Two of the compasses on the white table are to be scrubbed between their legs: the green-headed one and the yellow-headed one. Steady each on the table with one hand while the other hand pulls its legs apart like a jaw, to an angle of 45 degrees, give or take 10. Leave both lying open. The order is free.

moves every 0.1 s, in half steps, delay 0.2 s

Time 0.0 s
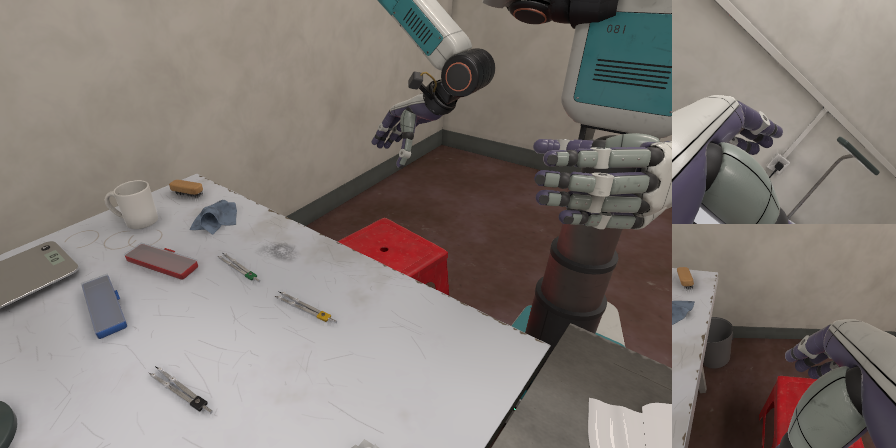C533 R521590460458590485466500594093t515490622i521603619m504605623r487605619l472601598e514496488 L548545347407500537536524590093t515510622i521397619m504395623r487394619l472399598e666595375

hold
Lt507496501i500497499m500499500
Lt534477501i501491496m500490498r500496499
Lt556447489i503477487m500481494r498486493l497496497
Lt550422469i505471479m500466482r497476485l494491493
Lt514414455i504475478m501470481r496471477l491485487
Lt485435462m501480486r497479481l492486485
Lt479467481i501497497m500490491r498494494l495494494
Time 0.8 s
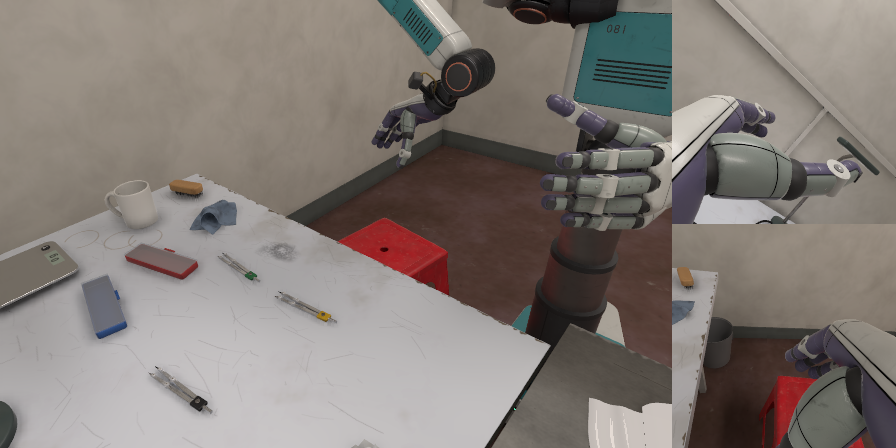C533 R521590460458590485466500594093t515490622i521603619m504605623r487605619l472601598e514496488 L548545347407500537536524590052t580431594i526366599m504362608r485370605l466389592e666595375

Lt487491497i499505505r499499498l498498497
Lt494506506i493527521m499518513r500506506l499502502
Lt492521511i491556527m499566523r502545521l502520514
Lt483534510i493574518m501595501r506588507l510557516
Lt472543501i498557505m503585472r508593475l516575494
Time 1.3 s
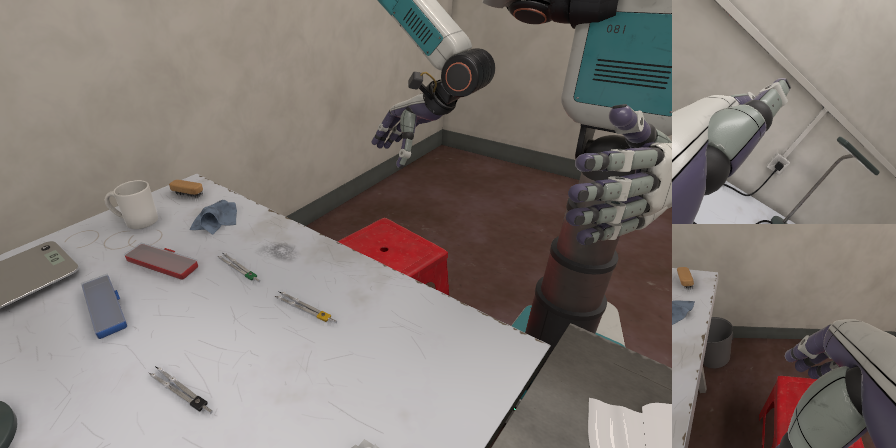C533 R521590460458590485466500594093t515490622i521603619m504605623r487605619l472601598e514496488 L548545347407500537536524590016t557402580i522378609m504364610r483366601l461383586e666595375

Lt474536495m502547466l515562473
Lt481522495l513528474
Lt492509497i500503499m501504492r501505492l507507485
Lt496504498i500504499r500502494l503502494
Rt507504501i500503499m500501500 Lt497503498i500504499m500501498l502501496
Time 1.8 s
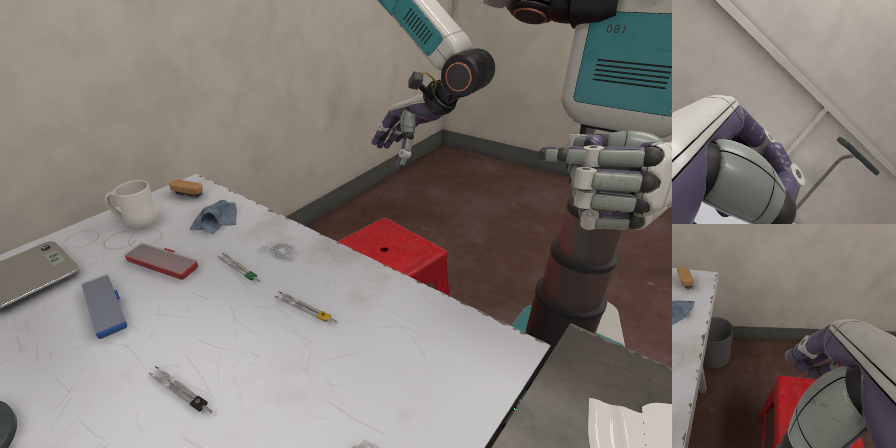C533 R521590460458590485466500594093t515490622i521603619m504605623r487605619l472601598e514496488 L548545347407500537536524590000t524452582i518445621m506463589r491467583l479466576e666595375

Rt534523501i501509496m500510498r500504498 Lt498502498i500504499l500501498
R500500500t556553489i503523487m500522492r498514493l497504497 L500500500
Rt550578469i505529479m500531485r497523486l494509493 L498500500
Rt514586455i504525478m501534477r496528478l491515487 L500498502
Rt485565462r497520483l492514485
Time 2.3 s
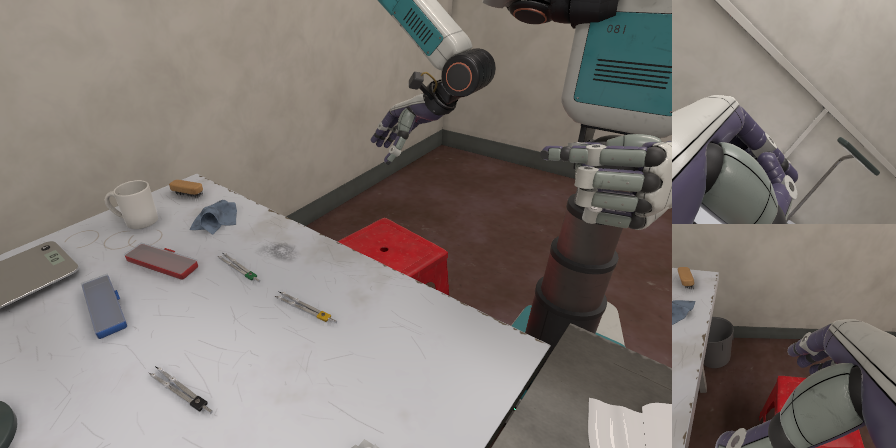C533 R521590460458590485466500594081t563524619i523620611m504621618r486615615l470604597e514496488 L548545347407500537536524590000t522455580i518450619m506464587r491468579l480468571e667595375

Rt480532481i501503497m500508492l495506494
Rt488509496i499495506m500499500r499505495l498502498
Rt495493507i494476520m499477517r500494506
Rt491478512i491447527m499432522r502455523l501481514
Rt481465510i493426518m501405499r506411509l510443516
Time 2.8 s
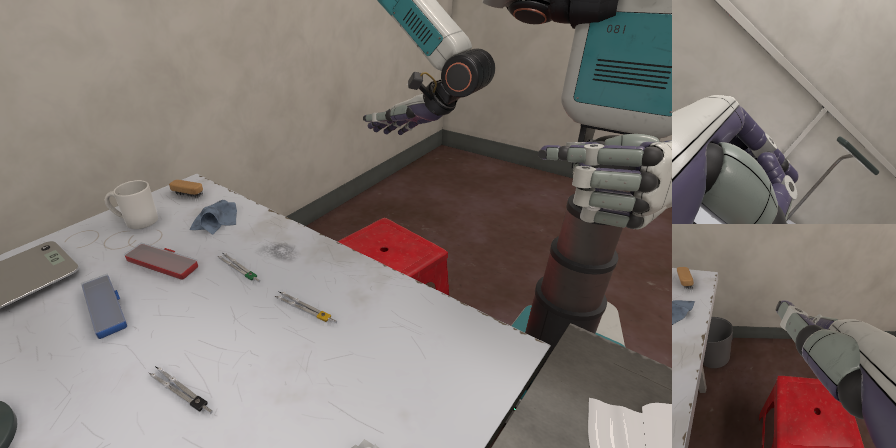C533 R521590460458590485466500594025t560601576i526635599m504646601r483640595l461618584e514496488 L548545347407500537536524590000t522455580i518450619m506464587r491468578l480468571e666595375

Rt470457499i497441506m503417471r508407477l516424495
Rt474466493l516437472
Rt483480494
Rt492493496m500496493r501495492l507493485
Rt496497497m500499496r500497492l502499495
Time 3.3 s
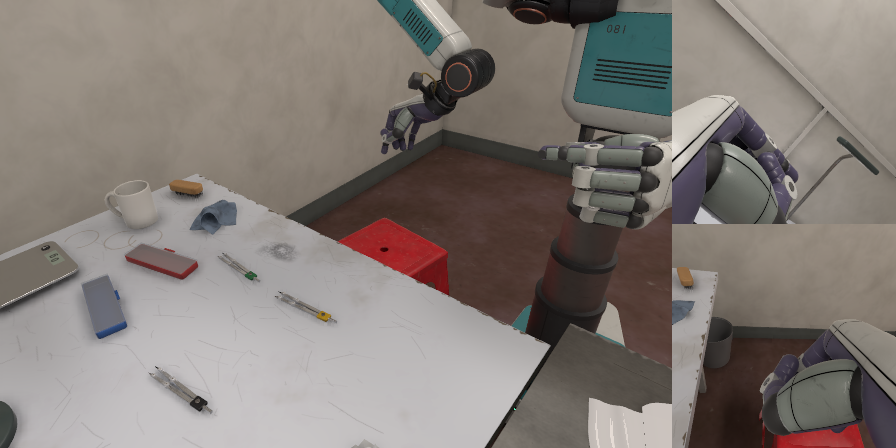C533 R521590460458590485466500594000t525549583i517556621m506538591r491534586l479534576e514496488 L548545347407500537536524590000t522455580i518450619m506464587r491468578l480468571e666595375

Ri500498499m500499498l501500498
R501500504498504498500i501495499l500499499
R502504511499510494500t499498500m500499499e499496516
R505506519498516489500t499499500i500497499e505492517
R510508524496524487500e503492527 L502498502
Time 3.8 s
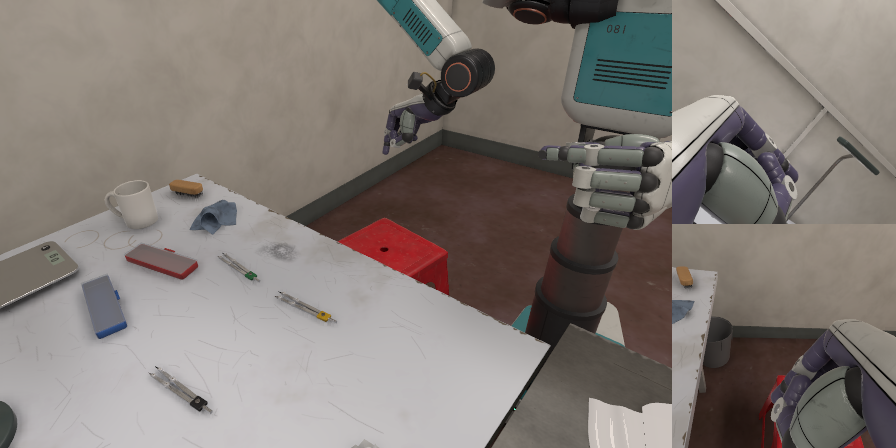C533 R521590460459590486468501595000t522546580i518552620m506537588r491531578l480532571e514496490 L548545347407500537536524590000t522455580i518450619m506464587r491468578l480468571e666595375

R512512523493530482500m500500499e503494539
R515514521490536476500e509492542
R519514518485544473500e511492551
R527514509481550470500i500499500e510498557
R531514497475556467500e511502561
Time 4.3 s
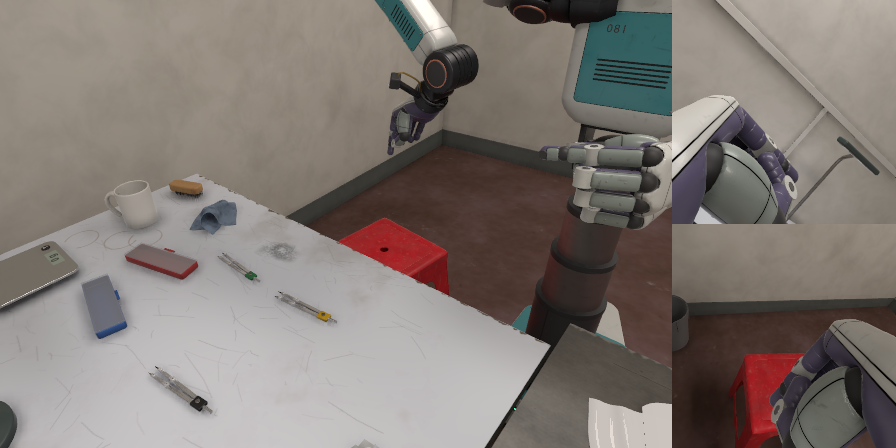C533 R526594467474596489502512599000t522545580i518550619m506537588r491531578l480532571e516493500 L548545347407500537536524590000t522455580i518450619m506464587r491468578l480468571e666596375

R534512482468562466500i500501500e515506566
R531504465460566464500i500501500e520514573
R522496445454570463500e521522575
R509486424449574465500e521528575
R490474409445578466500e521538567
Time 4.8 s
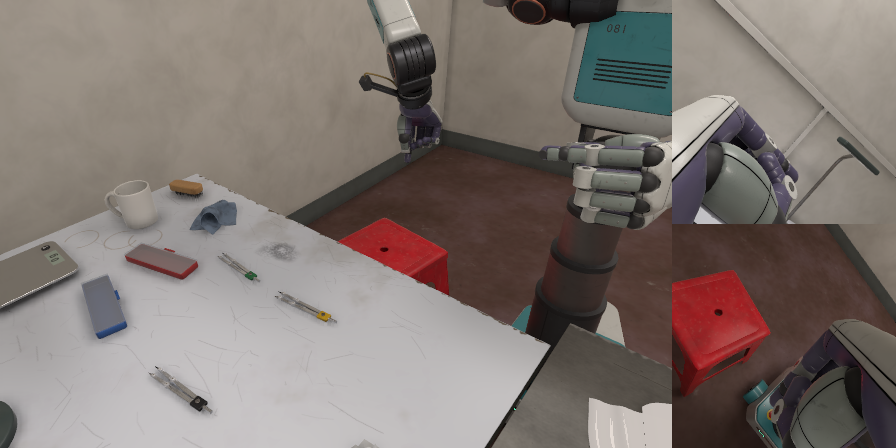C533 R534596461492595470557529577000t522545580i518550619m506537588r491531578l480532571e520496518 L548545347407500537536524590000t522455580i518450619m506464587r491468578l480468571e666595375

R467460403441582465500e523546567
R442450402439586465500e522556561
R417444408439588465500e519564552
R396442421443588465500e518570546
R381446438447588464500e516576533
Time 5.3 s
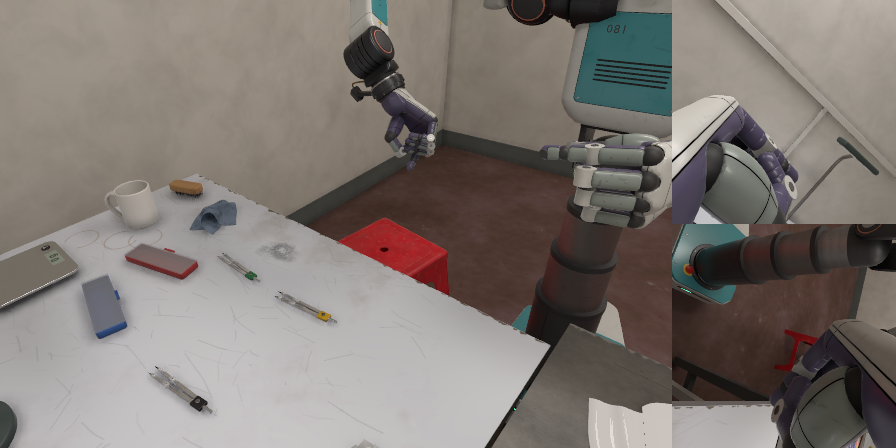C533 R525586434481572433597522496000t522545580i518550619m506537588r491531578l480532571e525509535 L548544347407500537536524590000t522455580i518450619m506464587r491468578l480468571e666595375

R372456457454588463500
R369472472460584460500
R375490486465580457500e504580501
R387510496472574454500e500574490
R403530499480566452500 L500500498
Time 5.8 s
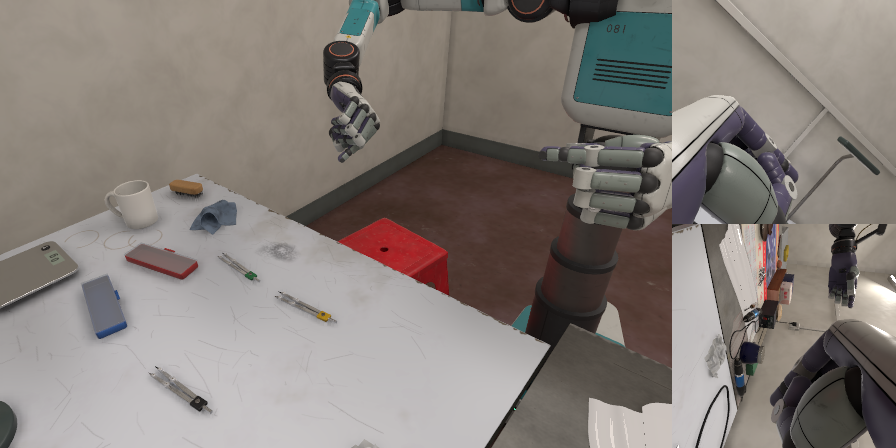C533 R487574421445556438555468422000t522545580i518550619m506537588r491531578l480532571e528529540 L549545347407501537536524590000t522455580i518450619m506464587r491468578l480468571e667595375

R421546500484560450500 L498500500
R442552496488552451500e495562471
R463558491495544450500e494556466
R480560484499534451500e494552464
R493558481500526455500e492542464
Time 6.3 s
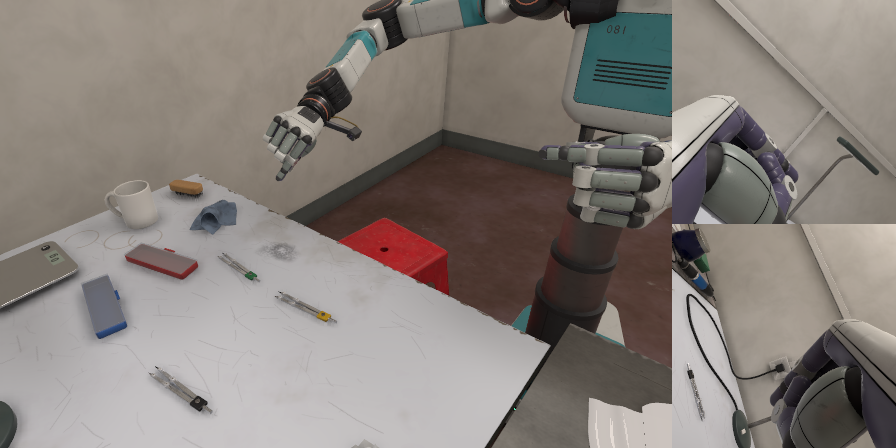C533 R467587421449577461488448415000t522545580i518550619m506537588r491531578l480532571e526545533 L548545347407501537536524590000t522455580i518450619m506464587r491468578l480468571e666595375

R504552476501520460500
R512542476502516466500
R516534478503512470500
R515526482502508476500
R513520486503506482500
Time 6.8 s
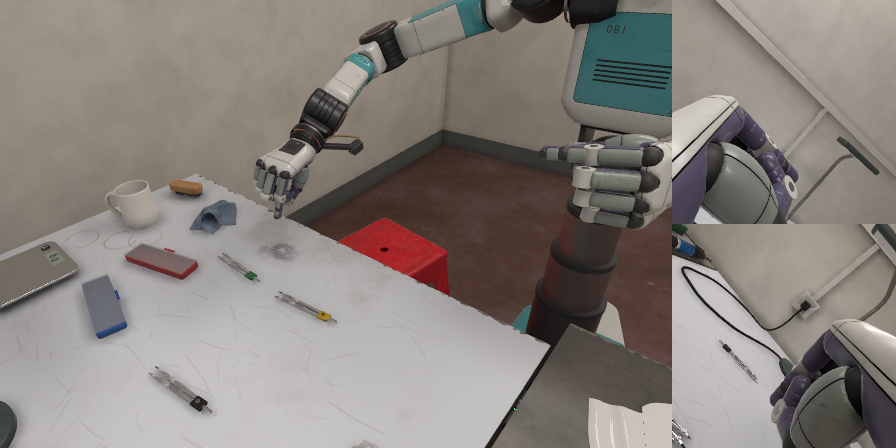C533 R469602415474592469456461420000t522545580i518550619m506537588r491531578l480532571e524554524 L548545347407500537536524590000t522455580i518450619m506464587r491468578l480468571e666596375

R510512490502504488500
R505504495501500494500
hold
R500498500500500500500
hold
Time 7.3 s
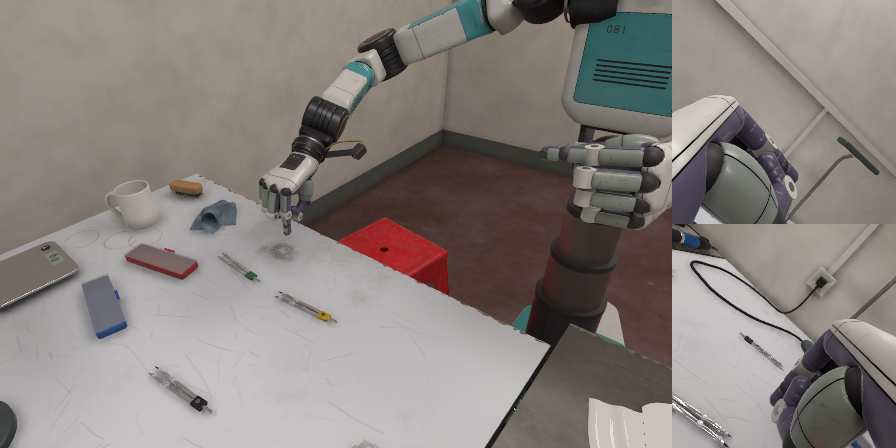C533 R472605413483594472450467420000t522545580i518550619m506537588r491531578l480532571e524556521 L548545347407500537536524590000t522455580i518450619m506464587r491468578l480468571e666596375

R502498500
R502500500 L497504504498500500500
R500502500 L488514510492502497500
R498506498 L474528518485504491500
R499508494 L463540528480506488500
R501510494 L453552536476506488500
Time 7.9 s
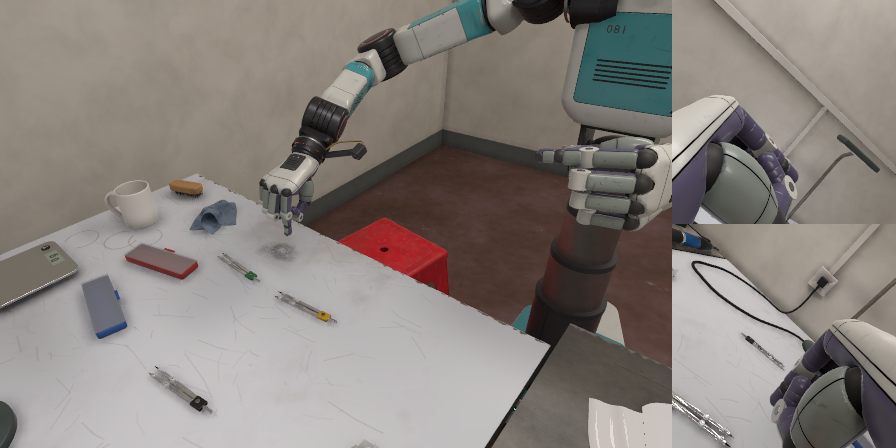C533 R472606412483594472450467420000t522545580i518550619m506537588r491531578l480532571e524556520 L545548349408506538538528588000t522455580i518450619m506464587r491468578l480468571e666595374

R501510494 L446558541472508487500
R499514492 L439564544470508485500
R498512489 L440562542472506485500
R498512489 L441562544472508485500
R499512492 L441562546472508485500
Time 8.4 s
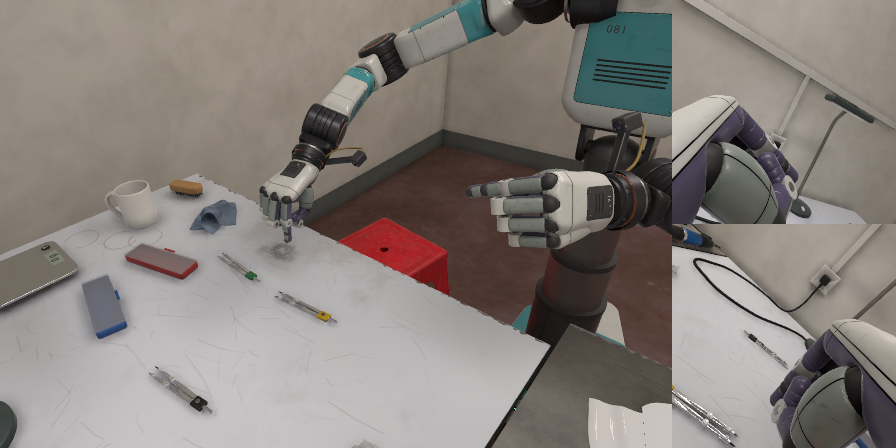C533 R472609411483594472450467420000t522545580i518550619m506537588r491531578l480532571e524559518 L532564359412525540547542577000t522455580i518450619m506464587r491468578l480468571e659593372

R499512492 L439564546472508485500
R499512496 L438564550472508485500
R499512494 L439562548472506485500
R499512492 L439562548472506485500
R499512492 L439562548472508485500
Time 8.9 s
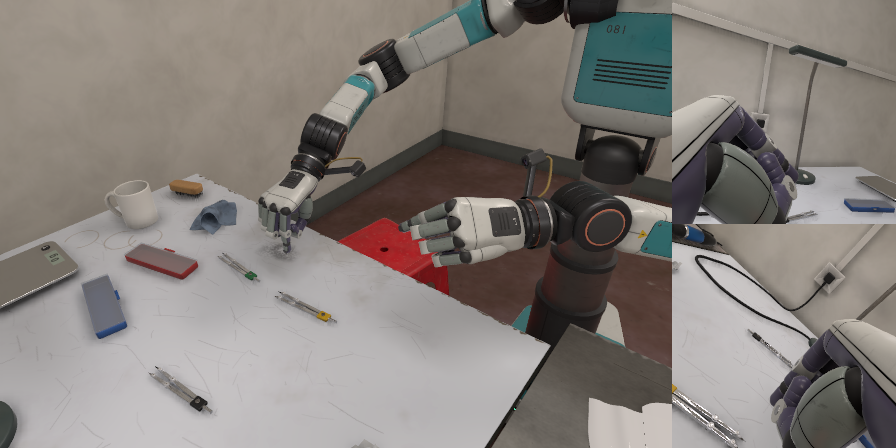C533 R471612408483594472450467420000t522545580i518550619m506537588r491531578l480532571e524562515 L515582372420548537559553561000t522455580i518450619m506464587r491468578l480468571e645591374

R499512494 L441562546470508485500
R499512494 L443564545470508485500
R499512492 L446562543471508483500
R499514492 L450558540469508482500
R499514494 L455556537468508484500e442470518
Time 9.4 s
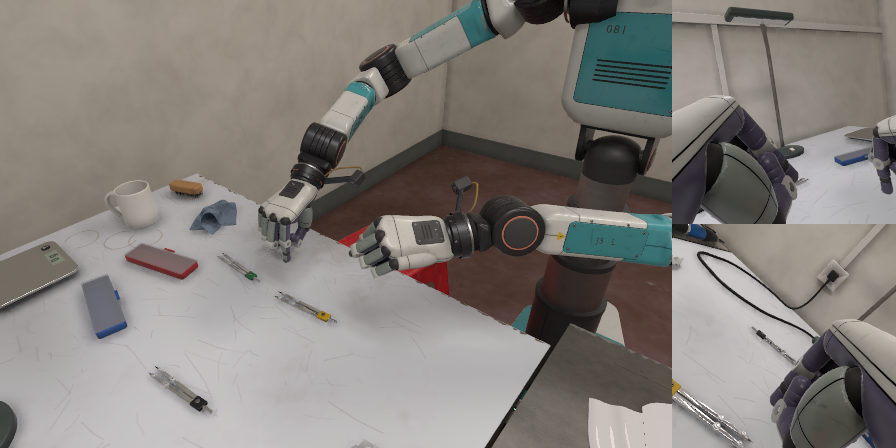C533 R471616406483594472450467420000t522545580i518550619m506537588r491531578l480532571e525564512 L497603385432569525573557538000t522455580i518450619m506464587r491468578l480468571e629587379

R499512496 L459552533470508485500e443464512
R501512496 L466548529470508485500e446460509
R501514494 L474544522470508485500e450460507
R501512496 L483534515474506485500e459462505
R500510498 L490526510478506488500e469470503
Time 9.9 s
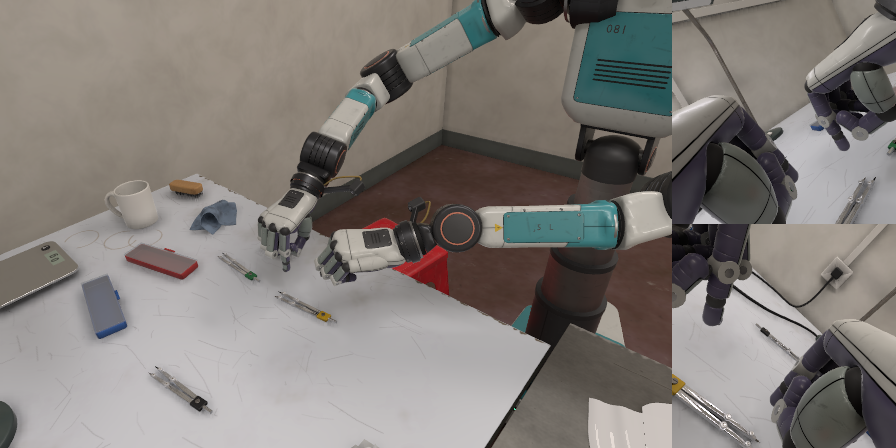C533 R470620404483594472450467420000t522545580i518550619m506537588r491531578l480532571e525566510 L487618392445583507583553515000t522455580i518450619m506464587r491468578l480468571e613578383

R502508500 L495516505483504491500
L498510502489502494500
R500500500
hold
hold
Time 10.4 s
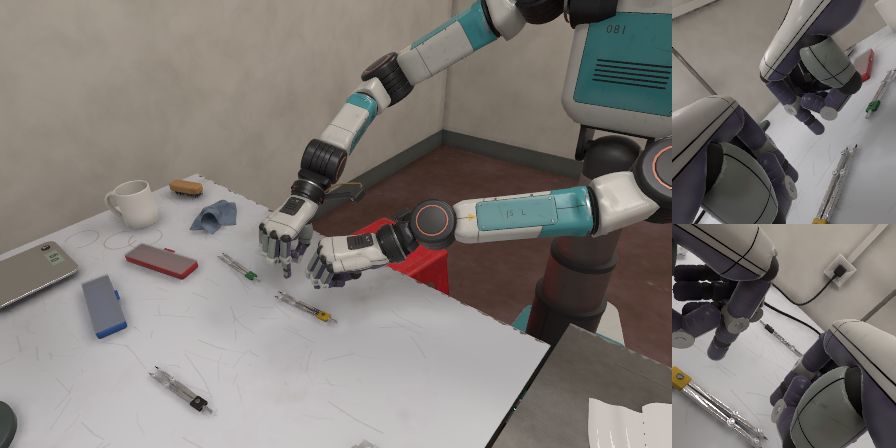C533 R470622404483594472450467420000t522545580i518550619m506537588r491531578l480532571e525567509 L485622393452587497587549506000t522455580i518450619m506464587r491468578l480468571e608573384

hold
L502498500
R500500502 L500500500
R499498504
L500498502
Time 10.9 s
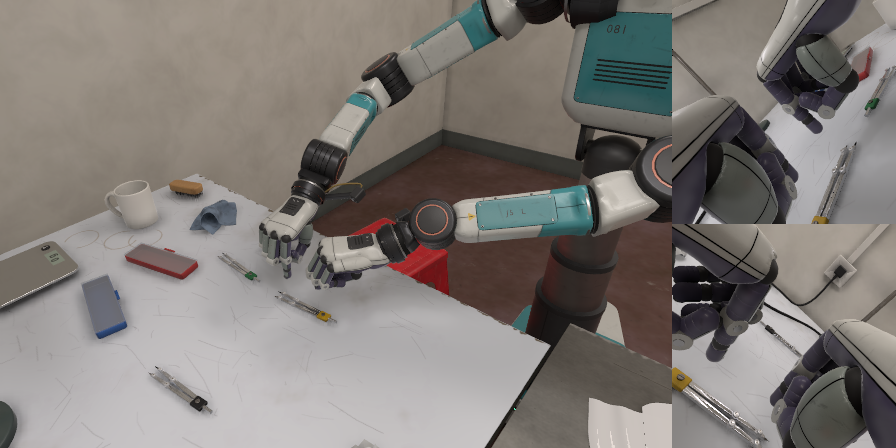C533 R470622404483594472450467420000t522545580i518550619m506537588r491531578l480532571e525567509 L486622393452587497587548506000t522455580i518450619m506464587r491468578l480468571e609573384

hold
hold
L502498498
hold
R500498498 L502498500
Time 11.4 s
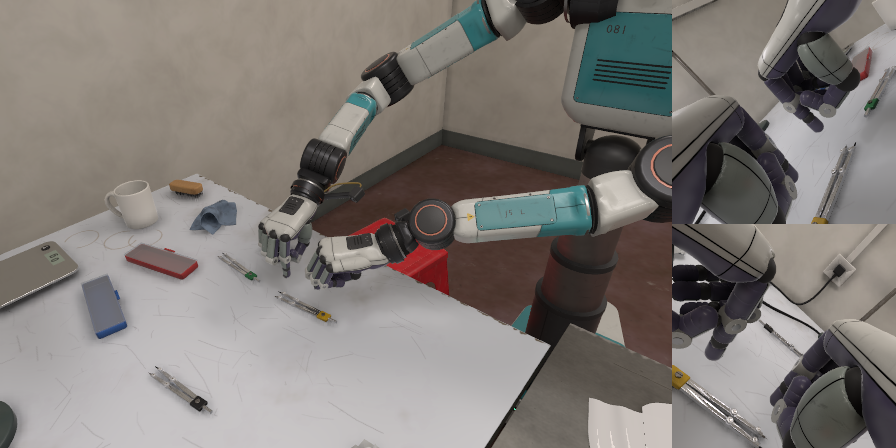C533 R470622404483594472450467420000t522545580i518550619m506537588r491531578l480532571e525567509 L485622393452587497587549506000t522455580i518450619m506464587r491468578l480468571e608573383

Re499508504 Le499506492
Re497514506 Le500512486
Re497514508 Le501516484
R500494500e494512509 L500496500e501516484
Re494514509 Le499518482
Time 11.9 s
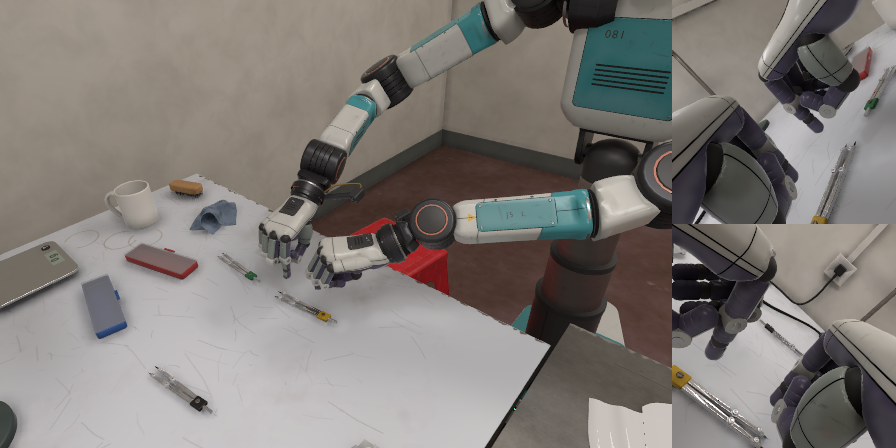C533 R470622404483594472450467420000t522545580i518550619m506537588r491531578l480532571e525570510 L486622393452587497587548506000t522455580i518450619m506464587r491468578l480468571e609575381

Re492518509 Le500520480
R500498500e492520509 Le500524478
Re490520510 Le498526477
Re490520510 L500496500e498526477
R500496500e490522508 Le498526477
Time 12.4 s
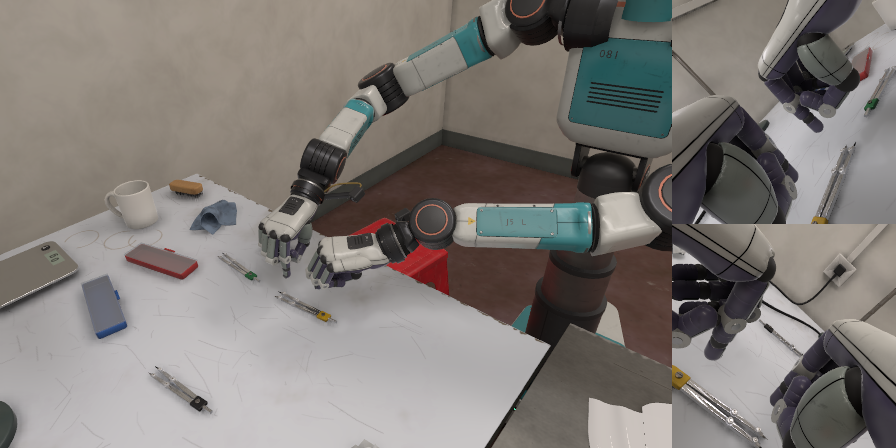C533 R470622404483594472450467420000t522545580i518550619m506537588r491531578l480532571e523574512 L486622393452587497587549506000t522455580i518450619m506464587r491468578l480468571e609581375

Re490522508 Le496526477
Re490522508 Le496528479
Re491522506 Le496528479
Re491522506 Le495528481
Re491522506 Le493526481
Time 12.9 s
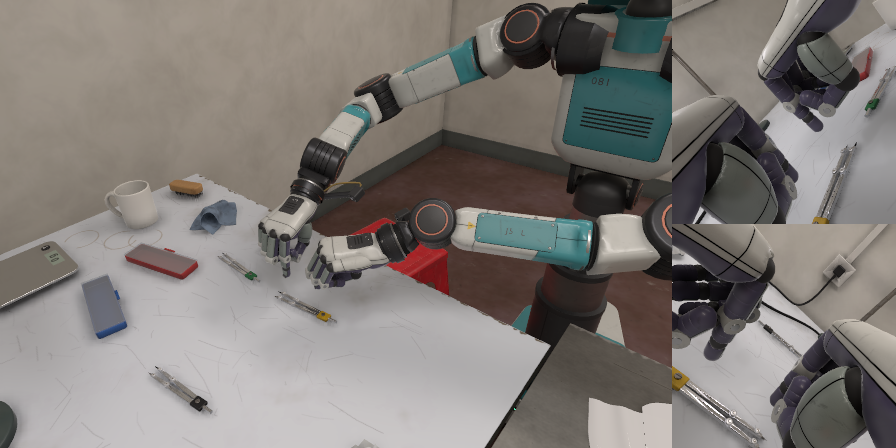C533 R470622404483594472450467420000t522545580i518550619m506537588r491531578l480532571e520581514 L485622393452587497587549506000t522455580i518450619m506464587r491468578l480468571e608589369

Re491522506 Le493526481
Re491522506 L502498500e493526481
R500500498e489522504 Le493528482
R500500498500500500500e489524502 Le491528482
Re489524502 L500498500e491526482
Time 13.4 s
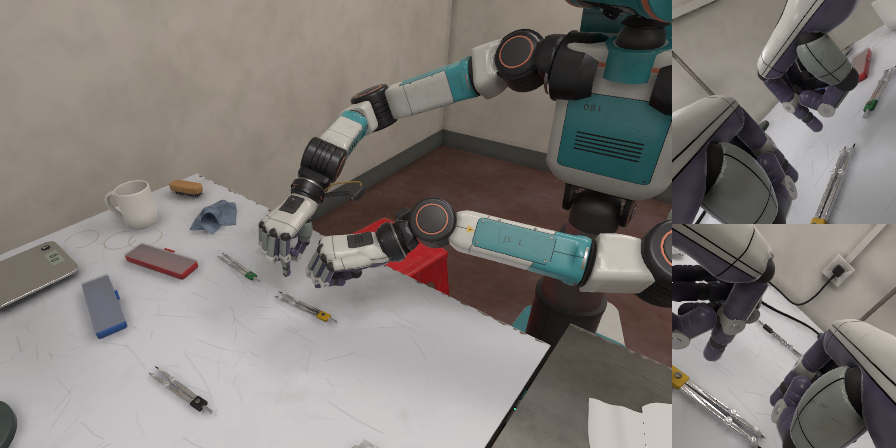C533 R470622404483594472450467420000t522545580i518550619m506537588r491531578l480532571e517587515 L486622393452587497587549506000t522455580i518450619m506464587r491468578l480468571e606597364

Re489524502 Le491526482
Re491520503 Le491524484
R500500500e494516501 L502500500e492518488
R500500502e496510501 L500498500e493514493
Re498508502 L500500502e495512495
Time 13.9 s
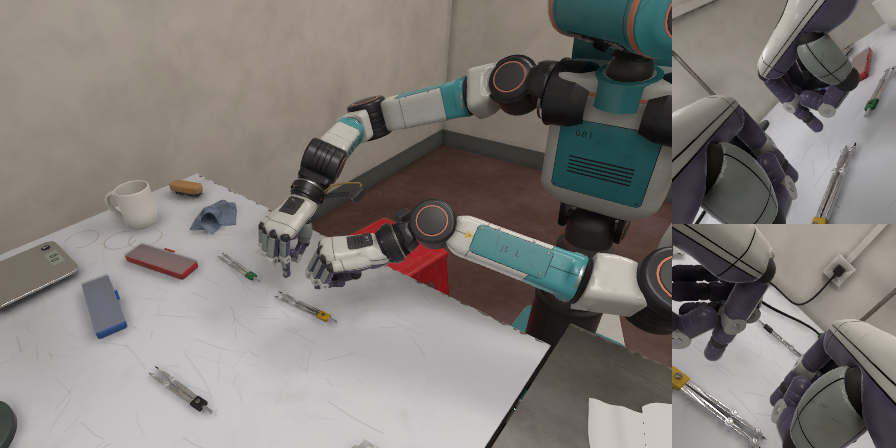C533 R470622404483594472450467420000t522545580i518550619m506537588r491531578l480532571e515593516 L486622393452587497587549506000t522455580i518450619m506464587r491468578l480468571e604603360

Le497510495
hold
R502502498
hold
hold
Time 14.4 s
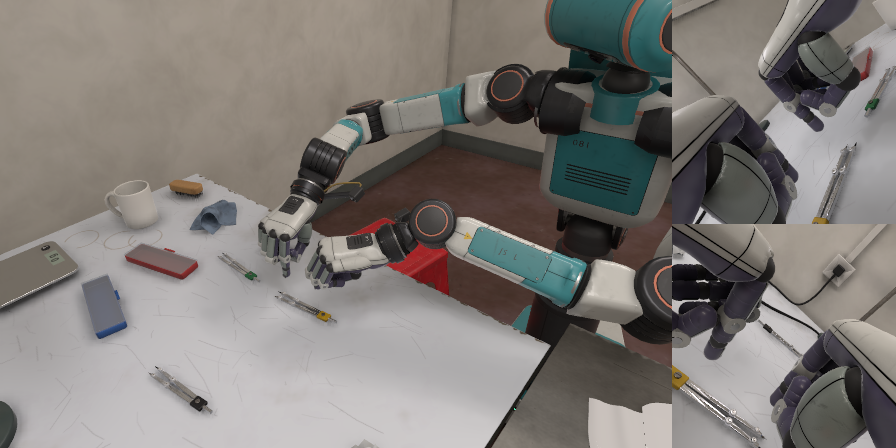C533 R470622404483594471450467420000t522545580i518550619m506537588r491531578l480532571e514594516 L485622393451587497587549506000t522455580i518450619m506464587r491468578l480468571e603605359

hold
R500500500
hold
R500506502 L500510500500506498500
R497518504500502500500 L496524501500514498500
R493530503500504500500 L492538501501520496500
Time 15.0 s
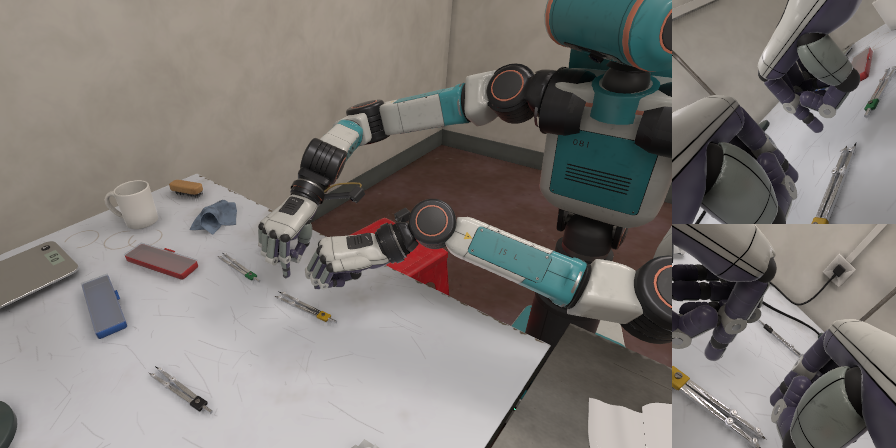C533 R470623404483594471450467420000t522545580i518550619m506537588r491531578l480532571e514594516 L485623394452588498588548504000t522455580i518450619m506464587r491468578l480468571e603605359

R493536503502504498500 L491546503501526496500
R495532503 L494538501502524498500
R498524502 L496526499502518498500
R497516504500502500500 L498516502500510498500
R500512502 L500514502
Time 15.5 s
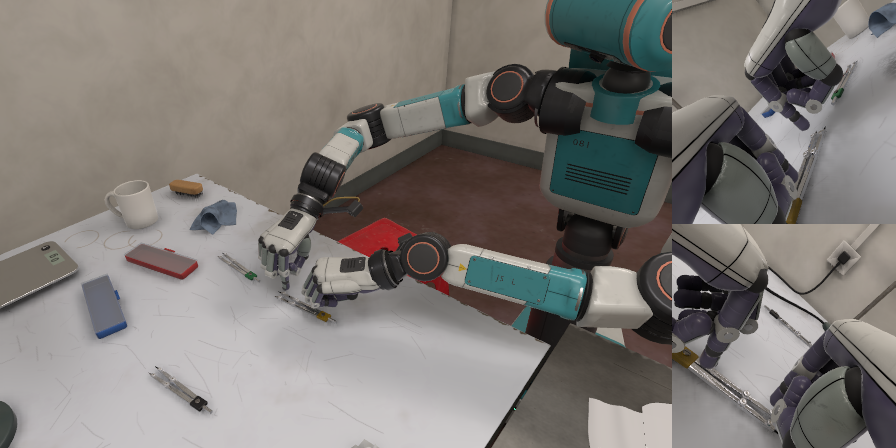C533 R469631405483595473447468421000t522545580i518550619m506537588r491531578l480532571e515597515 L484633394455589508588546487000t522455580i518450619m506464587r491468578l480468571e603602357

R500508500 L502518502
R502504500 L502520500
R500502500 L502520500500500500500
R500502498 L502520498
hold
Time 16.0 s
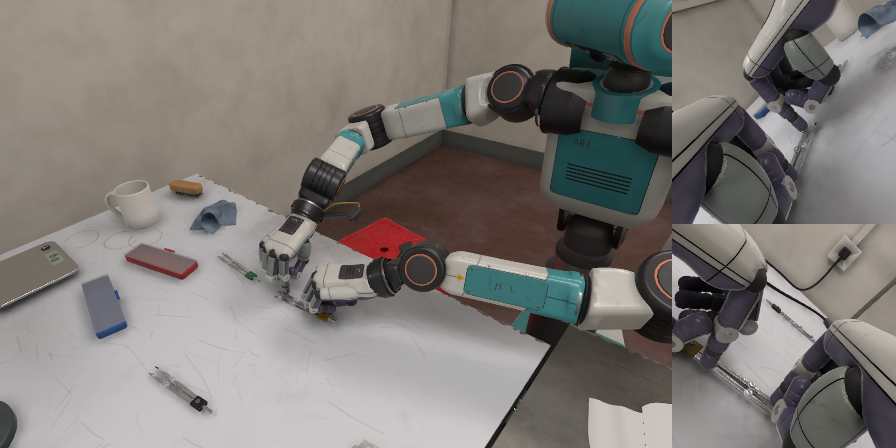C533 R468633405483595473447468422000t522545580i518550619m506537588r491531578l480532571e515598515 L484635394454588509587547486000t522455580i518449620m506464587r491468578l480468571e603603358

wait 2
R498500500 Li500502499
R498502500
R498508500 Li501503499
R498514500
R498512500
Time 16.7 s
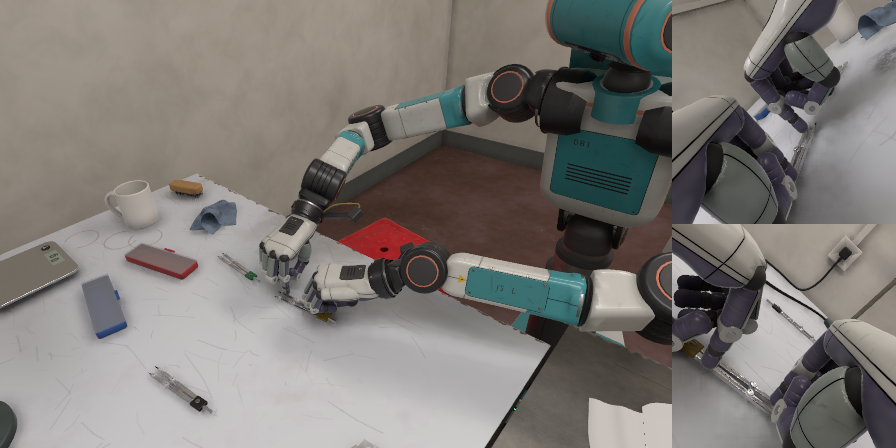C533 R469634405483595473447468422000t522545580i518550619m506537588r491531578l480532571e516599515 L484635394454588509587547486000t522455580i518449620m506464587r491468578l480468571e603603357

R496510499 L498520500i500502499
R494506497i499504501 Li500503499
R493506495i500499500 Li500502499
R490506490500496500500i499504502 Li500501500
R487502483500490500500i500497499 Li500502499
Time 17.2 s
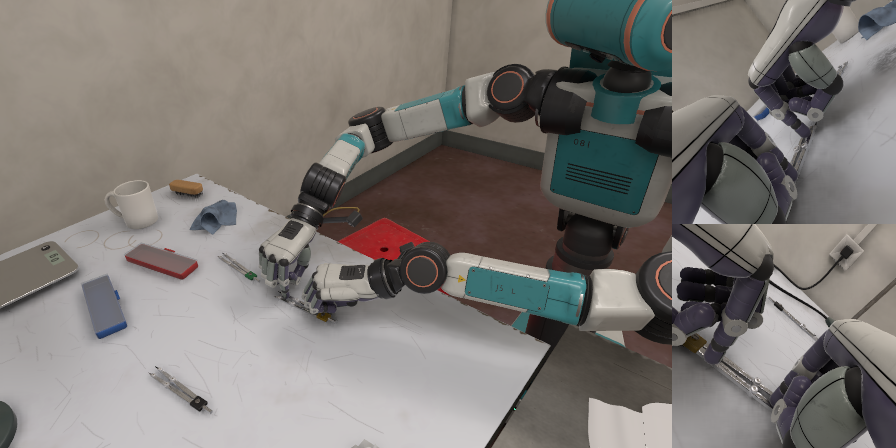C533 R468636404483595473447468422000t522545580i517552620m506537588r491531578l480532571e516600514 L484635394454588510587547486000t522455580i518449619m506464587r491468578l480468571e603603357

R484500475500486500500i500499500
R481502470500484500500i500497499 Li500503499
R482502466500482500500i500499500 Li500501500
R486502465500482500500
R490502466498484500500i500501500 Li501505498
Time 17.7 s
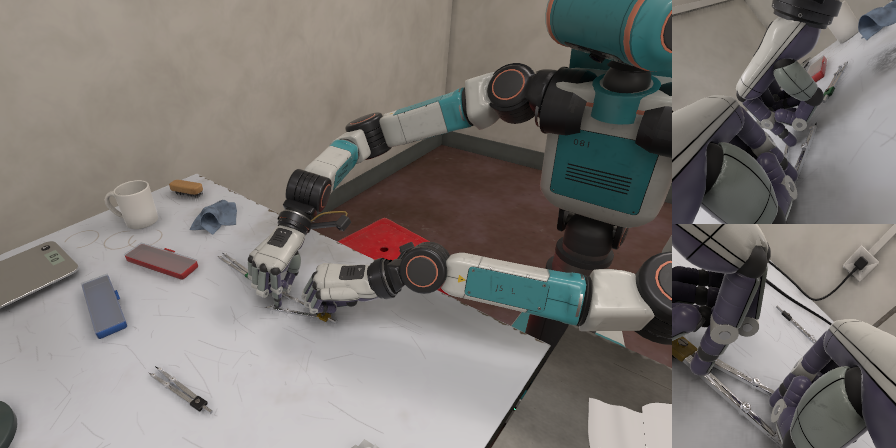C533 R464636397486595471458468415000t522545580i518548619m506537588r491531578l480532571e513601507 L484635394454588509587547486000t522455580i518449620m506464587r491468578l480468571e603603357

R493500470498486500500
R496500475500488500500i500501500
R498502479500490500500i500501500 Li501504499
R499502486500494500500 L502520500i501505498
R499502492 L502520500i500504498
